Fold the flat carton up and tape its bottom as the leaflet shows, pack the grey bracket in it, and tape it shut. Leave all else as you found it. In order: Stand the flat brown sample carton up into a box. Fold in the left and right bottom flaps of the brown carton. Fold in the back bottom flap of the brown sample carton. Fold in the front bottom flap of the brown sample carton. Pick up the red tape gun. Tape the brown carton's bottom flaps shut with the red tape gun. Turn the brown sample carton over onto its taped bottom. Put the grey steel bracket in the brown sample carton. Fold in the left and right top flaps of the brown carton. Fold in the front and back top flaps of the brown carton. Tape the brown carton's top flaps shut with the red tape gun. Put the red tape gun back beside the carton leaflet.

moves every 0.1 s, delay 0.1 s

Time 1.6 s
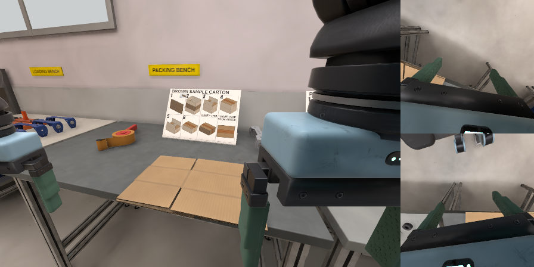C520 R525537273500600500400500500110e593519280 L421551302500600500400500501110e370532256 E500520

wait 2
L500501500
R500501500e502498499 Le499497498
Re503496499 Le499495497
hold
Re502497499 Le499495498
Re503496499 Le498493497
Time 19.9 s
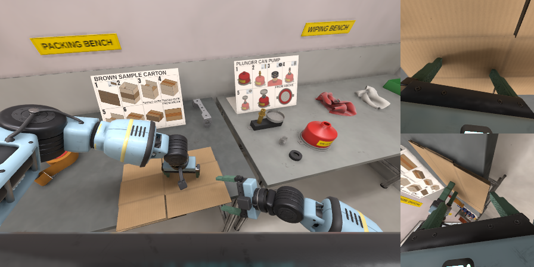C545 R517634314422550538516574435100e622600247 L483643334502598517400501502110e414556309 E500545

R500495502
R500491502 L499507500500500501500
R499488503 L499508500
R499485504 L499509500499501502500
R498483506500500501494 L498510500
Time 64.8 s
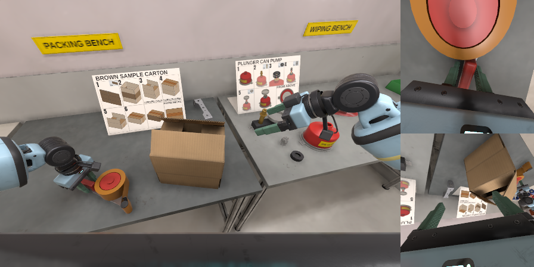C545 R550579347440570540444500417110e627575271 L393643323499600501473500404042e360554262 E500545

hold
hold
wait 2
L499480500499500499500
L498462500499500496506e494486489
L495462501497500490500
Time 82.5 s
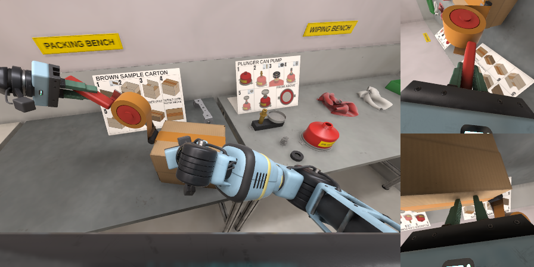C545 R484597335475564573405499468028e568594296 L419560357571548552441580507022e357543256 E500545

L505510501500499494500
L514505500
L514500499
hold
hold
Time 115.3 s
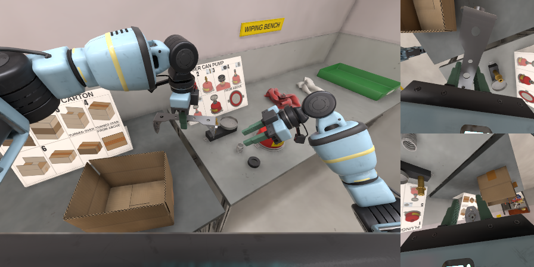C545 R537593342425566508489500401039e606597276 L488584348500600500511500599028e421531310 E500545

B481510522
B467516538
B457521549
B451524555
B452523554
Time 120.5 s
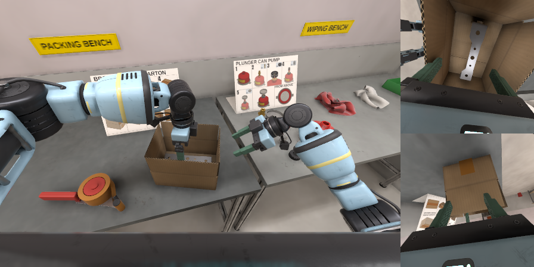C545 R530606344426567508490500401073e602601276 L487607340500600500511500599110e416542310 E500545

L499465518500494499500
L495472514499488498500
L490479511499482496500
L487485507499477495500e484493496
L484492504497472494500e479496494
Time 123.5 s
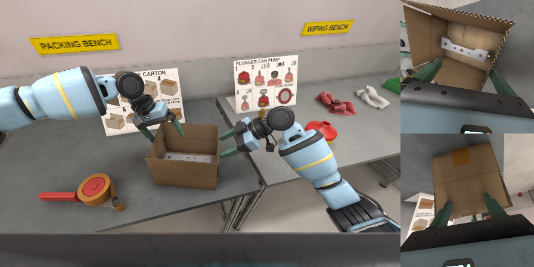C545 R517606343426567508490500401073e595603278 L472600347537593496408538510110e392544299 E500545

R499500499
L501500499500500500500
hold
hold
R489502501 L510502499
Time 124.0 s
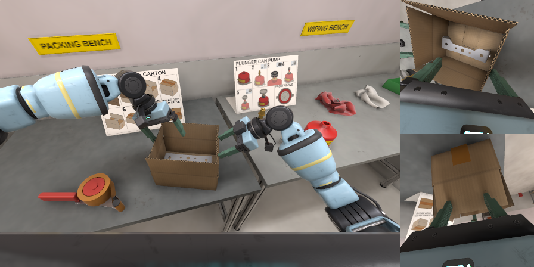C545 R517606343426567508490500401073e595603279 L472600347537593496408537510110e393543300 E500545

R480505502 L520505498
R478509502 L523508498
R480511501 L522510498
R483512501 L521513498500500501500
R486513501 L520515498501500503500
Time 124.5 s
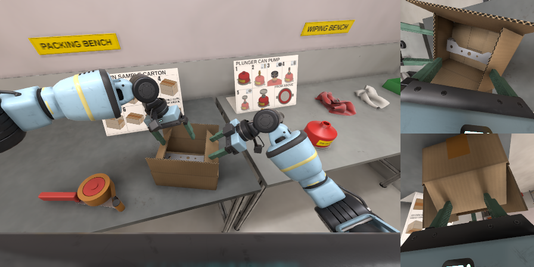C545 R508610344426567508489500401073e589604280 L482603346536593496407536509110e399545303 E500545

R489513501 L519517498501500505500e522499509
R490513500 L518520498501500508500
R493510500 L512520499501500512500
R496507500 L506519499501500516500
L502517500502500517500
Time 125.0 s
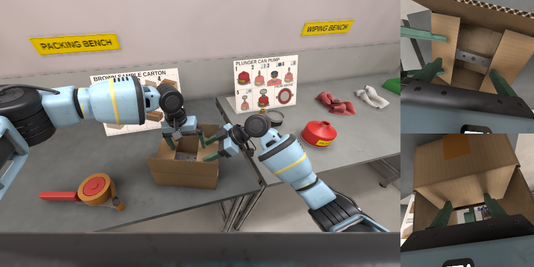C545 R504615345426567508490500401073e586606280 L490613346519598498402520510110e412545309 E500545

R502499499 L501516500502500517500
R516486498 L500515501501500513500
R531473499500500500482 L500515501501500508500
R537470507500500503500 L499515500500500501500
R534475517499500507500 L499512500499500496500
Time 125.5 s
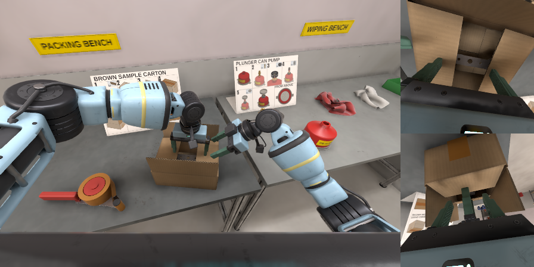C545 R513607344426566508490500401060e590604280 L490620346496600501401496510109e426544312 E500545

R529481527499500510500 L499509500
R524486533499500512500 L499505500500500499500
R514494534498500513500
R503500532499500511500
R489507524500500508500
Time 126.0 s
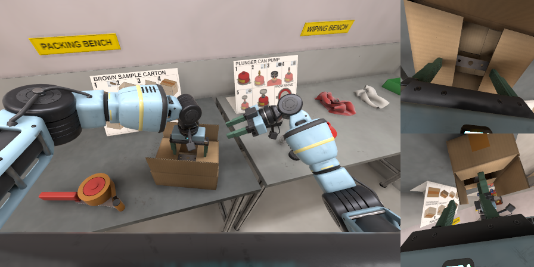C545 R525600360413550506490495401055e593598285 L490622346500600500400500510110e424546312 E500545

R478511516500501505500
R469516510500501502500
R466517505
R477511502
R492504500
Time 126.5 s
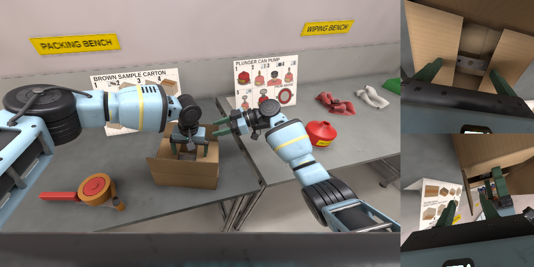C545 R513606366410544506490495401055e581599289 L490622346500600500400500510110e424546312 E500545

hold
R500500500500500500460
R500500501500500500460
R500500500500500500460
R500500500500500500463
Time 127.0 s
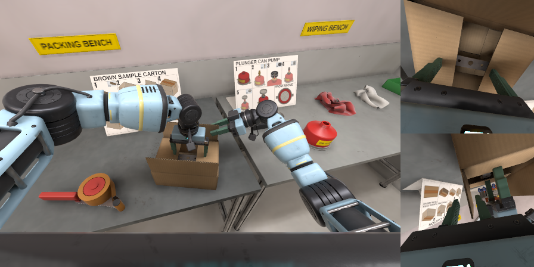C545 R511607366410544507490495401029e580599289 L490622346500600500400500510110e424546312 E500545

hold
hold
hold
hold
R500501497510500499500
R499501493519500499500
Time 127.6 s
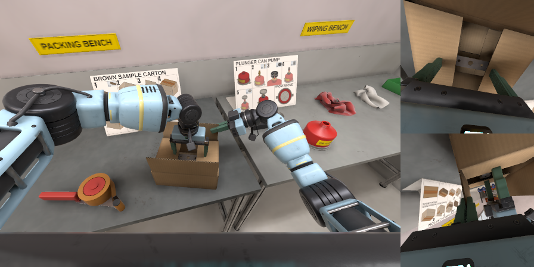C545 R511607366410544506490494401002e580599289 L490622346500600500400500510110e424546312 E500545

R499502491522500498500
R499503491522500498500
R499504490523500498500
R499505490523499498500
R498505491523499498500 L499503499
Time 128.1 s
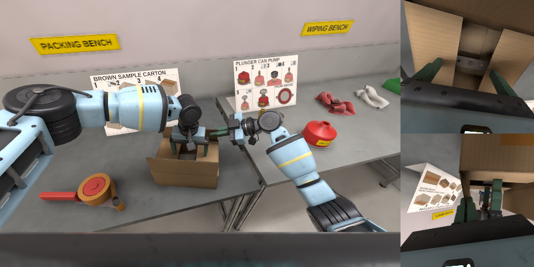C545 R510608361412542524490533406002e585607279 L490622346500600500400500510110e424546312 E500545

R498506491523499498500
R498507491523499498500
R498507492523499498500
R498508492522499498500
R497508493521499499500 L499499499
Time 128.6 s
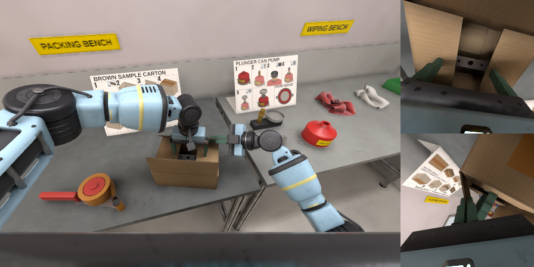C545 R510611357414532539492569428002e587615266 L490622346500600500400500510110e424546312 E500545

R498506496513499499500e496508487 L499480499e498486500
L500459499e496475499
R498501499502499500500 L500450500500503500500e495472498
L501453498500506499500e495475497
L503463496501512499500
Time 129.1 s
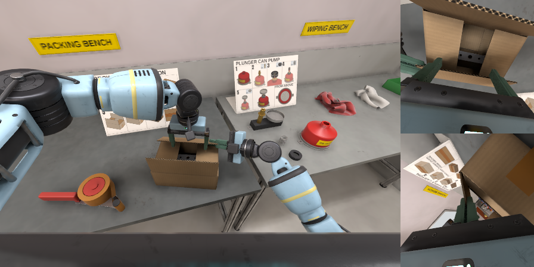C545 R510613355414525545494581442002e587618260 L490607345500600501401500511110e423538311 E500545

L505472493502518498500
L505483490503525497500
L507491488504531497500
L508497486506535497500e492499498
L509499485507536497500e491499498
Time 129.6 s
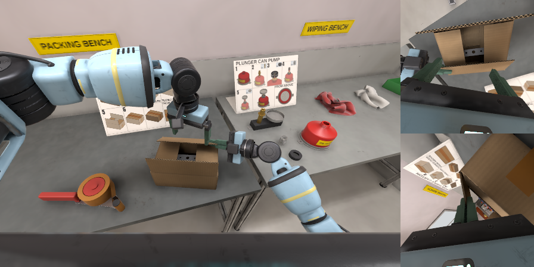C545 R510613355414525545494582443002e587618260 L493594341506600505413502549110e419532309 E500545

L509499486507537498500e492500498
L509499486507537498500e493501498
L508498486509536499500
L509499485510536499500
L509499484510536500500
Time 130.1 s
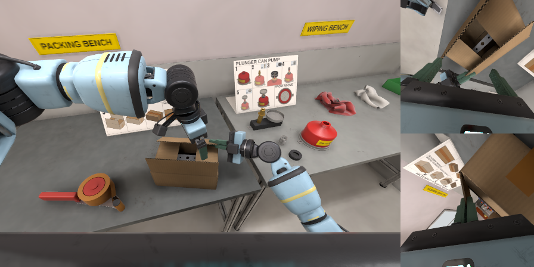C545 R510613355414525545494582443002e586618261 L498593333516598513465493593110e414531308 E500545

L508503486509533501500
L505521492506520500500e499510501
L502538499502507500500e501517503
L501526510
L502506520
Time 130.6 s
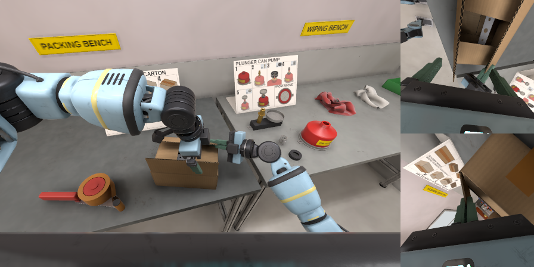C545 R510613355414525545494582443002e586618261 L501601328523596518510479597110e413536309 E500545

L502496523
L502497521500500500487
L502500519
L502503518501500500476
L501506516
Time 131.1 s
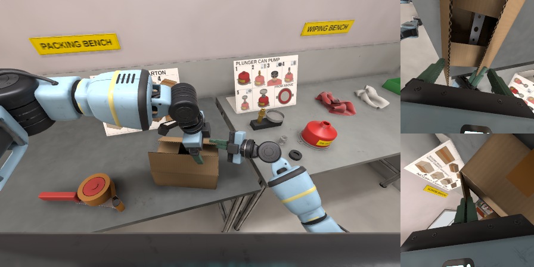C545 R510613355415525545494582443002e586618260 L502602338522596517511480597098e416538310 E500545

L501508513503499499485
L500511510507499499500
L501511510511500499492
L501513508512500499500
L500513507511500498497
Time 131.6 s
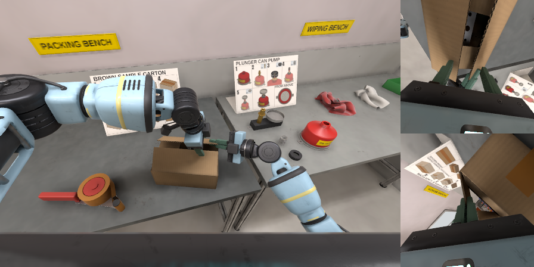C545 R510613355415525546494582443002e586618260 L503607344523594525510472595062e417541310 E500545

L500513505509500499500e499504500
L500512503507499499500e501503500
L500508502505500500500
R499500498500499500519 L500504501502500500500
R499501498501499500500
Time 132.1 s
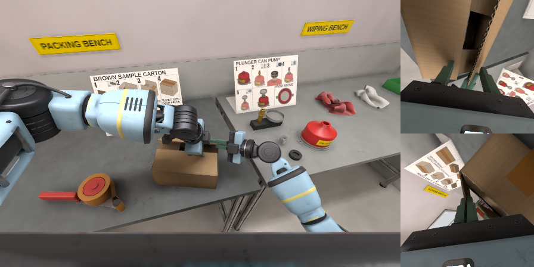C545 R510613355415525546494582443002e586618260 L503612346525589538510458590059e417543310 E500545

R502500496 L499502500
R518495489
R535491482499500500540 L499503500499500500488
R541489483493504500540 L499508499493500501500
R537488489487508501540 L500514497485500502500
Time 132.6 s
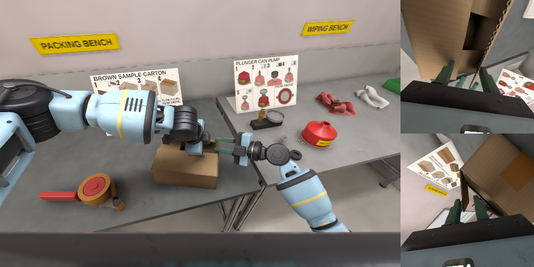C545 R518611350415525545494582443036e593617256 L503612346525589538509459591051e417543310 E500545

R533490495481511501540 L500518496481500502500
R531491500476514501540e516492500 L499520495480499502500
R529491502473516501532e511492507 L499519494480499502500
R527491503471518501500 L499518494481500502500
R527490504470519501500 L499513495487500501500
